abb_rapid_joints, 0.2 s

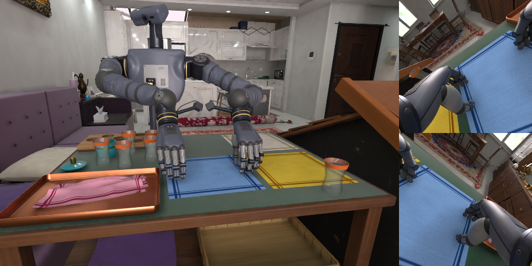R joints 79 -10 -94 43 54 -54 59, 686 130 16, 2 7 -100, 99 15 3, 47, tips 15 15 125, 21 78 125, 4 78 125, -12 79 122, -27 81 109. L joints 55 48 -56 85 45 -61 44, 658 314 16, 4 -7 -100, -99 -14 -3, 47, tips 15 -16 124, 21 -78 125, 4 -78 125, -12 -79 122, -28 -80 109. Torso joints 575. Base. Camera 1282 155 286, -96 5 -26, 6 100 0
T_ROB_R: MoveAbsJ [79.2,-9.8,-94.2,43.3,54.0,-53.6,59.1], vmax, fine, tool0;
T_ROB_R: g_MoveTo 47.4;
T_ROB_R: Set_thumb [15.3,15.4,124.8];
T_ROB_R: Set_index [21.3,77.7,125.2];
T_ROB_R: Set_middle [3.7,77.7,125.5];
T_ROB_R: Set_ring [-12.2,78.8,121.8];
T_ROB_R: Set_little [-27.2,80.6,108.8];
T_ROB_L: MoveAbsJ [54.7,48.4,-56.2,84.9,44.7,-61.0,43.7], vmax, fine, tool0;
T_ROB_L: g_MoveTo 47.0;
T_ROB_L: Set_thumb [15.0,-15.9,124.0];
T_ROB_L: Set_index [21.0,-78.1,125.4];
T_ROB_L: Set_middle [4.3,-77.8,125.1];
T_ROB_L: Set_ring [-12.4,-78.8,122.0];
T_ROB_L: Set_little [-27.7,-80.1,109.3];
Set_torso [575.2];
Set_base [0.0,0.0,0.0];

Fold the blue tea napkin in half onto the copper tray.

T_ROB_R: MoveAbsJ [78.9,-10.2,-94.2,42.4,54.0,-53.2,58.7], vmax, fine, tool0;
T_ROB_R: g_MoveTo 47.2;
T_ROB_R: Set_thumb [15.2,15.6,124.9];
T_ROB_R: Set_index [21.2,77.1,125.2];
T_ROB_R: Set_middle [3.8,77.1,124.8];
T_ROB_R: Set_ring [-12.2,78.4,121.8];
T_ROB_R: Set_little [-27.3,80.7,108.8];
T_ROB_L: MoveAbsJ [54.3,48.2,-56.3,84.3,44.5,-60.5,43.6], vmax, fine, tool0;
T_ROB_L: g_MoveTo 47.2;
T_ROB_L: Set_thumb [15.2,-16.6,124.0];
T_ROB_L: Set_index [21.0,-78.2,125.5];
T_ROB_L: Set_middle [4.3,-77.9,125.0];
T_ROB_L: Set_ring [-12.4,-79.0,122.0];
T_ROB_L: Set_little [-27.7,-80.3,109.3];
